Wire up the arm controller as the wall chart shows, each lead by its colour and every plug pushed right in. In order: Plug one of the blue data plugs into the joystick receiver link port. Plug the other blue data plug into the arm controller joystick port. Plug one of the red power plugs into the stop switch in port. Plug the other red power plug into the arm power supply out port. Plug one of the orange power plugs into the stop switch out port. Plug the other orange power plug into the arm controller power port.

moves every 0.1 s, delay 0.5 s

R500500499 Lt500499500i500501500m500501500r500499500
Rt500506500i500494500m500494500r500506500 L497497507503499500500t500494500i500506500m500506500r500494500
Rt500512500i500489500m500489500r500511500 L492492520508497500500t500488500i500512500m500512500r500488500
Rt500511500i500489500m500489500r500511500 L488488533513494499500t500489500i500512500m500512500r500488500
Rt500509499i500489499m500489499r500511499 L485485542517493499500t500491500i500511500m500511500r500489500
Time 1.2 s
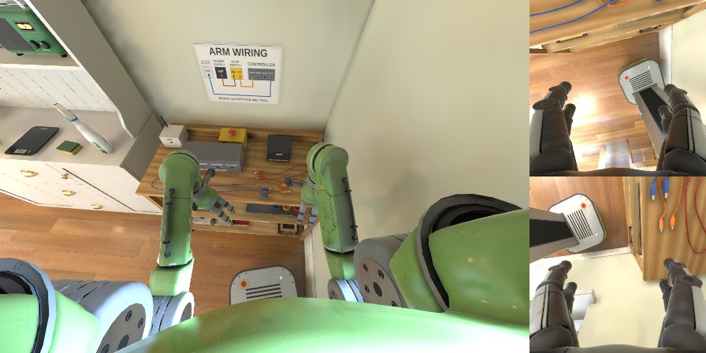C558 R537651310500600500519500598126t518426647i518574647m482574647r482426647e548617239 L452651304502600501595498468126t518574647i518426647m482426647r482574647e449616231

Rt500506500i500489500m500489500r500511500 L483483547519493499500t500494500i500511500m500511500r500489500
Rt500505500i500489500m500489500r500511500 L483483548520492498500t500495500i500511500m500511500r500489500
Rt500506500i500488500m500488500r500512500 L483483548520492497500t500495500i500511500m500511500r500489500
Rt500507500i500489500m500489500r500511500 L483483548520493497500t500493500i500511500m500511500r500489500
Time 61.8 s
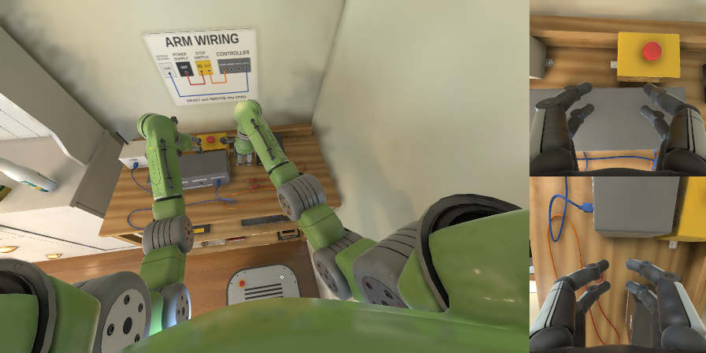C558 R475657362481598503475492596023t518481647i518519647m482519646r482480647e523606292 L417649373495590543599500514072t518544647i518456647m482456647r482544647e439617275

L502525497
L503519496
L503514496
L502508498
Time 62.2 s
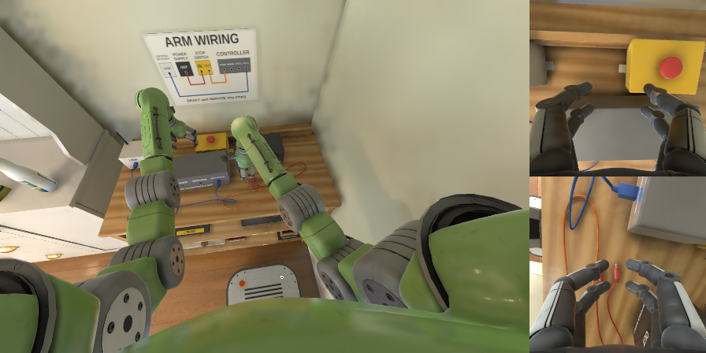C558 R477669352490599496461500592023t518481647i518519647m482519646r482480647e523611287 L409652383498597522599499514072t518544647i518456647m482456647r482544647e432601295

L501503498
Le499488503
Le499488503
hold
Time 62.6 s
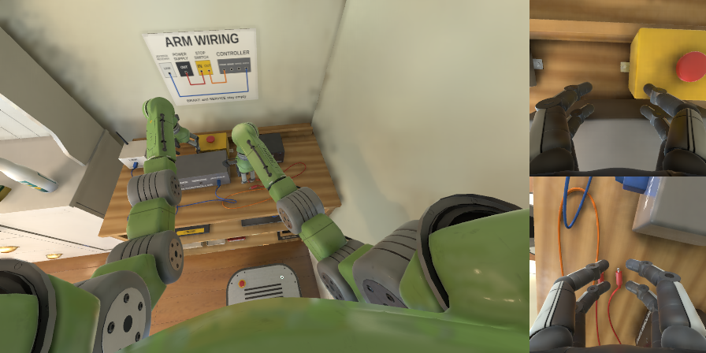C558 R477673351490599496461500592023t518481647i518519647m482519646r482480647e523613287 L409662383498598520599500514072t518544647i518456647m482456647r482544647e432604296

hold
hold
hold
R502499500 L502498498
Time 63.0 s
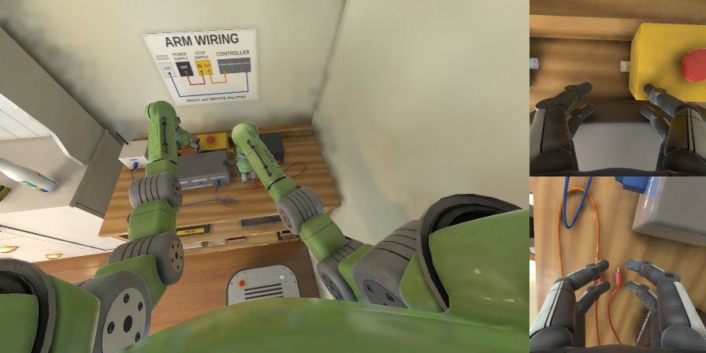C558 R477674351490599496461500592023t518481647i518519647m482519646r482480647e523613287 L409664383497598521599500514072t518544647i518456647m482456647r482544647e432605295

L503497498
R502499499 L502498498
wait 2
L502499494
L503499488
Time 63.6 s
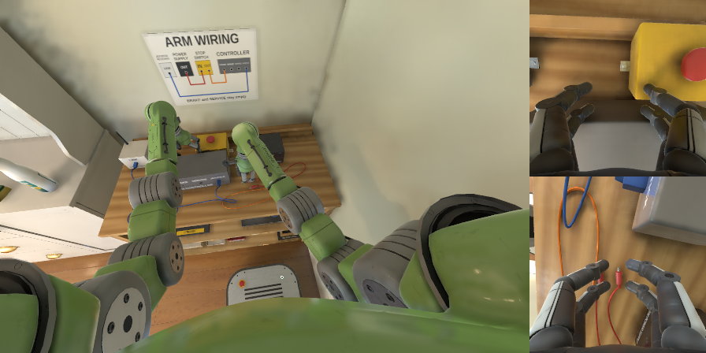C558 R477673351490599496461500592023t518481647i518519647m482519646r482480647e523613287 L409664383497598521599500514072t518544647i518456647m482456647r482544647e432604295

L503499482499500500500
L504500477
L504500473
L505501472m500499499r500504500
L505502473
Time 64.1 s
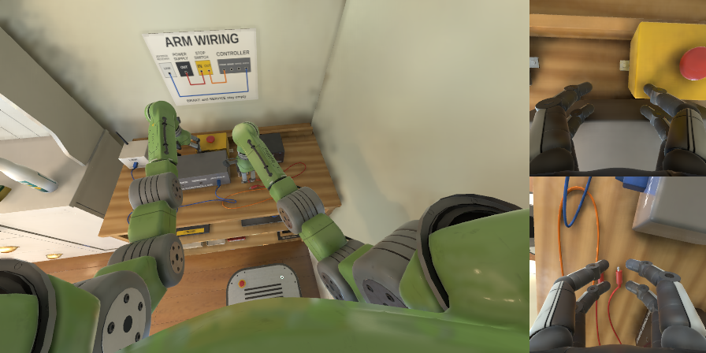C558 R477673351490599496461500592023t518481647i518519647m482519646r482480647e523613287 L410664382497598521599500514072t518544647i518456647m482456647r482544647e432605294

L505502474m500498499r500505500
L505502474r500505500
L504502474m500497500r500505500
R501499498 L504502474r500505500
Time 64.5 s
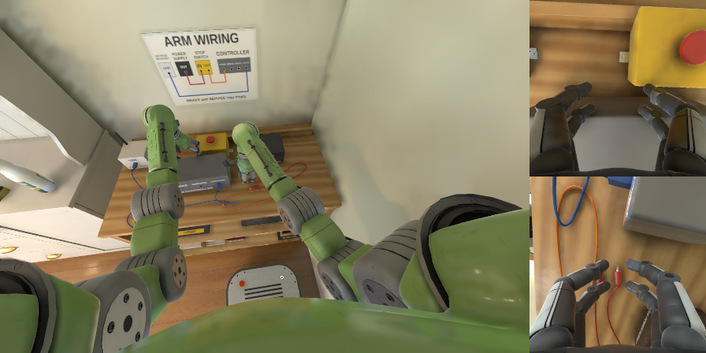C558 R478674351490599495461500592023t518481647i518519647m482519646r482480647e523612286 L411663375498598521599499514072t518544647i518456647m482457647r482540646e434609286

L504502474m500496500r500505500
L504502474m500496500
L504503474r500505500
L504502474m500495500
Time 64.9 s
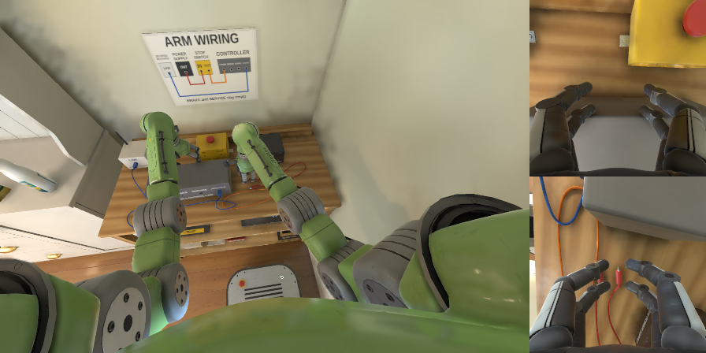C558 R477673351490599496461500592023t518481647i518519647m482519646r482480647e523612286 L412663367497598521599499515072t518544647i518456647m482458646r482543647e436613279

L503502475
L503503478
L502502483
L502502488m500495500r500504499
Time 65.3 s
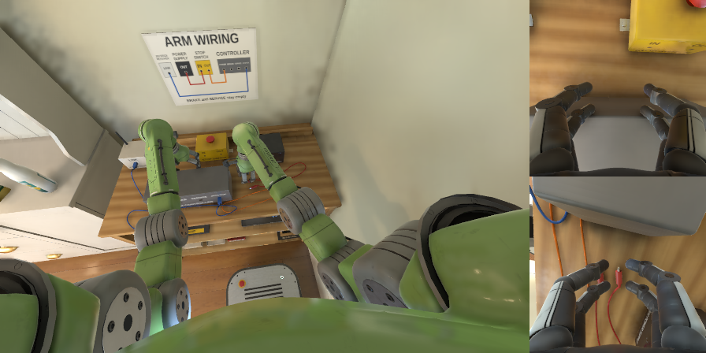C558 R477674351490599496461500592023t518481647i518519647m482519646r482480647e523613286 L414663359497598521599500515072t518544647i518456647m482457646r482544647e437615272

Le502493496
L501502494
hold
hold
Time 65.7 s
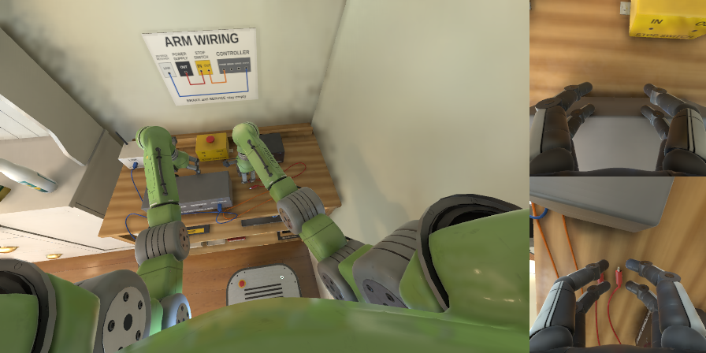C558 R477674351490599496461500592023t518481647i518519647m482519646r482480647e523613286 L415663351497598521599500515072t518544647i518456647m482457647r482544647e439617265

hold
hold
hold
hold
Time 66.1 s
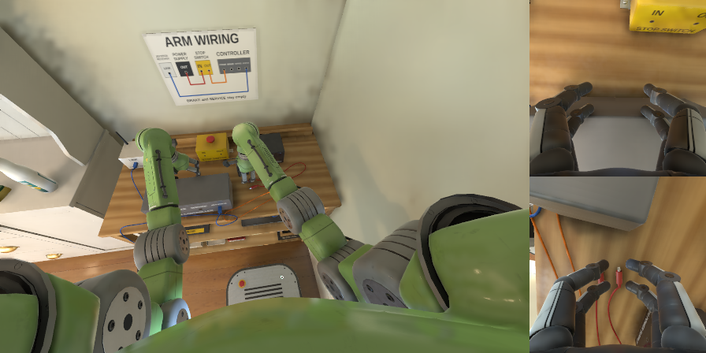C558 R477673351490599496461500592023t518481647i518519647m482519646r482480647e523613287 L415663350497598521599500515072t518544647i518456647m482455647r482544646e439617264

Lm500497499
Lr500503500
hold
Lm500497500
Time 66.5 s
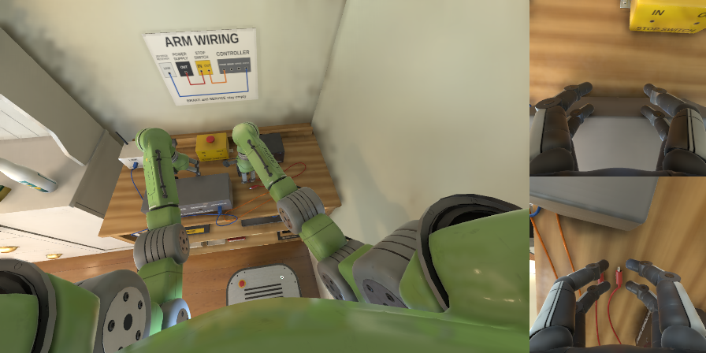C558 R477674351490599496461500592023t518481647i518519647m482519646r482480647e523613287 L415663350497598520599500515072t518544647i518456647m482455647r482545646e439617264

hold
hold
hold
R500506499500499499500 L499498504
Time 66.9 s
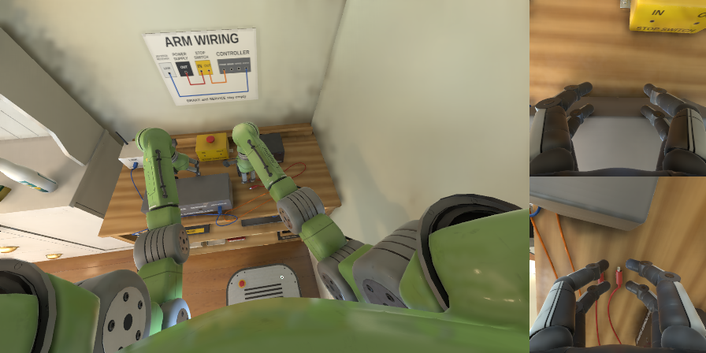C558 R477674351490599496461500592023t518481647i518519647m482519646r482480647e523613287 L415663350497598520599500515072t518544647i518456647m482455646r482545646e439617264

R500513499 L498492511500500501500
R499516499501499500500e499510502 L498480510504500501500m500500501r500501501e498494510
R500516500501499500500e499510501 L498470503508500501500m500502501r500498501e501493493
R501514499e499504501 L493462495516500502500m500503500r500497500e503500476
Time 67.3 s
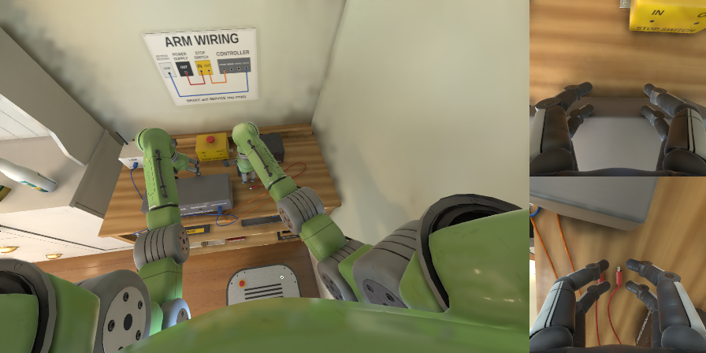C558 R477674351490599496461500592023t518481647i518519647m482519646r482480647e523613287 L415663350497598520599500515072t518544647i518456647m482455646r482544646e439617264

R501511499e500498501 L486457489522500503500e504508466
R501508498 L477460484524500504500
R500505499 L471464482524500504500
L474473485520500503500
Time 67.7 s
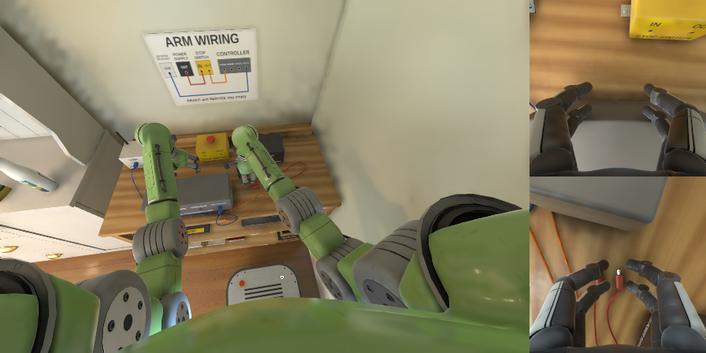C558 R477678352491599496460500592023t518481647i518519647m482519646r482480647e523614288 L414659354497598522599500515072t518544647i518456647m482453646r482547647e439614268

L481483490514500502500
L490492496507500501500
hold
hold
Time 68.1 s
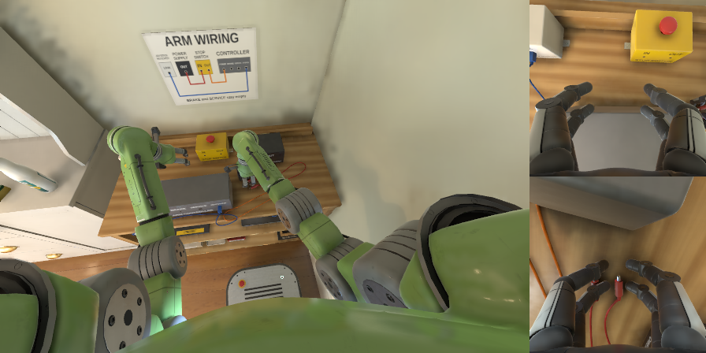C558 R477683352491599496459500591023t518481647i518519647m482519646r482480647e522615288 L408642351493587548599500515072t518544647i518456647m482456647r482544647e440617255

Rr500502500 L501499499
Rt500503500i500497500m500498500r500504500
Rt500505500i500495500m500495500r500506500
Rt500505500i500495500
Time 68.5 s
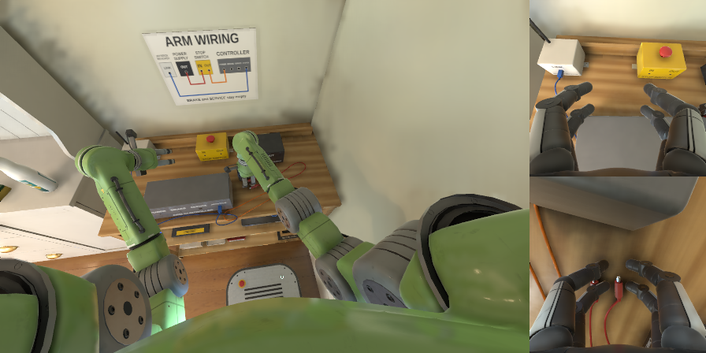C558 R477684352491600496459500591023t518481647i518519647m482519646r482480647e522615289 L399634347491575566599500514072t518544647i518456647m482456647r482544647e441620247

Rt500505500i500495500m500495500r500506500
Rt500505500i500495500m500495500r500506500
Rt500505500i500495500m500495500r500506500
Rt500505500i500494500m500495500r500506500
Rt500505500i500494500m500501500r500501500
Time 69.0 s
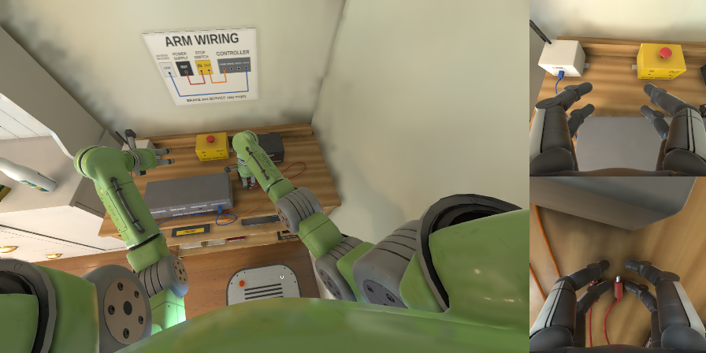C558 R477684352491600496459500591018t518483647i518517647m482518646r482482647e522615289 L399633347491575566599500514072t518544647i518456647m482456647r482544647e441620246

Rt500505500i500494500m500501499
Rt500504498i500494497m500491496r500509496
Rt500514491i500478487m500474487r500526487
Rt500509494i500485491m500481492r500519492
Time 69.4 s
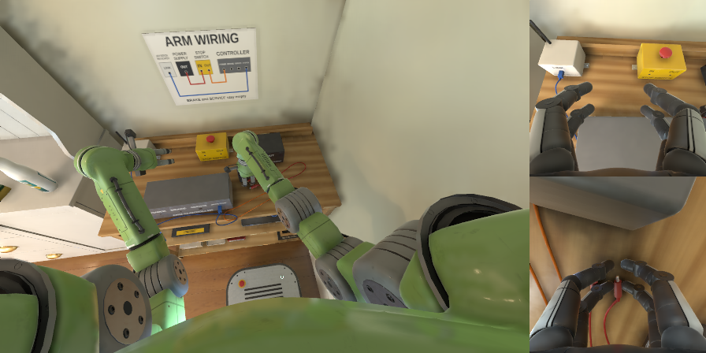C558 R477683352491600496459500591006t518489647i518511647m482513647r482487647e522615289 L399633347491575566599500514072t518544647i518456647m482456647r482544647e441620246

Rt500501499i500497498m500493498r500507498
Rt500500499i500499499m500494499r500506498
Ri500499499
Rt500501499 Lm500510500r500490500
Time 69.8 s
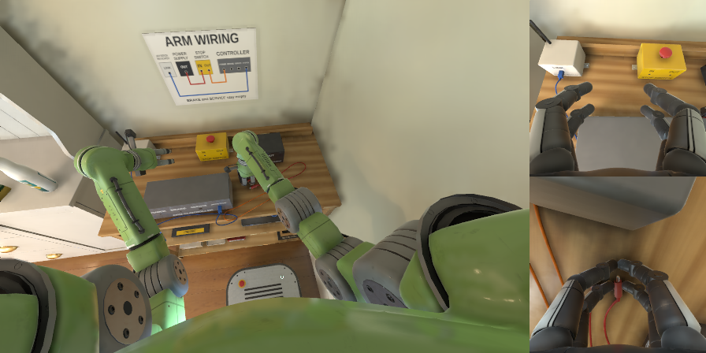C558 R477684352491600496459500591000t518494647i518507647m482513646r482487647e522615289 L399633347491575566599500514072t518544647i518456647m482456647r482544647e441620246

Lm500516501r500483501
Lm500516500r500484500
Lm500514500r500486500
hold
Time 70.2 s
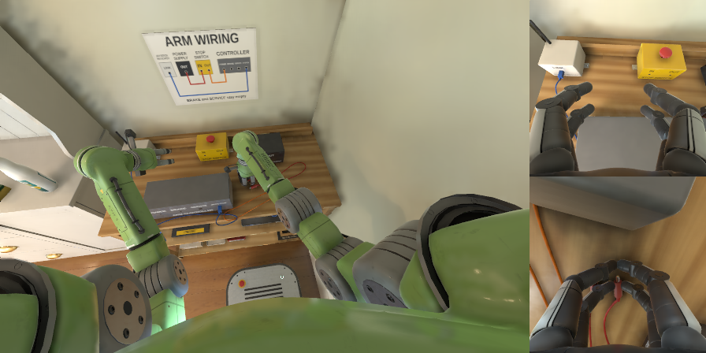C558 R477684352491600496459500591000t518493645i518506646m482512647r482488647e522615288 L399633347491575566599500514072t518544647i518456647m482456647r482544647e441620246

hold
Rt500502500i500497499
hold
hold
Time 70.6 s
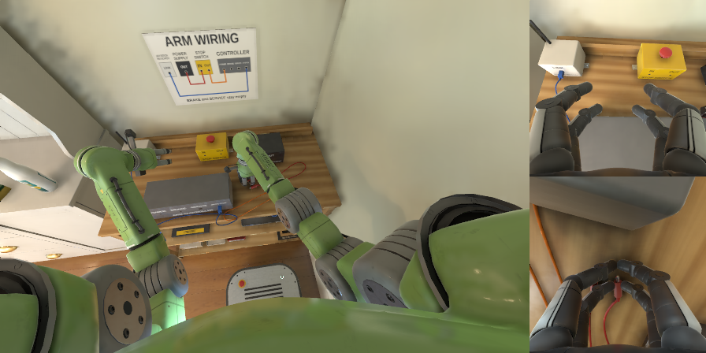C558 R477683352491600496459500591000t518493645i518506646m482511647r482488647e522615288 L399633347491575566599500514072t518544647i518456647m482471647r482529647e441620246

hold
R501496499
R501491499
R501485499
R501481499
R501481498
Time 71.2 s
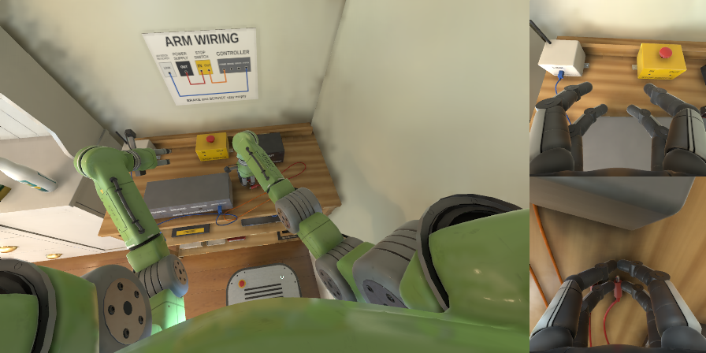C558 R477683352491600496459500591000t518493646i518506646m482511647r482488647e522615288 L399633347491575566599500514072t518544647i518456647m482477647r482523647e441620246

R501481499
R501477500500505502500
R500474502500511505500 L502499502
R500475507500518508500 L505499516501502500500
